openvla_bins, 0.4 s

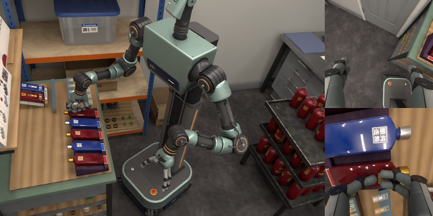R -490 20 1657, -32 70 63, -92 -7 -39, 6, tips 0 -12 129, 12 10 130, -12 10 129. L -37 302 1278, -43 81 40, -67 -59 45, 126, tips 0 75 145, 12 -74 147, -12 -74 147. Base. Camera 1331, 13 -69 -71

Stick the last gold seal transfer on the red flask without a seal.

129 128 128 129 125 125 21 128 128 128 128 129 129 128 130 129 128 128 128 128 128 128 255 128 128 128 128 128 128 128 128 128 128 128 128
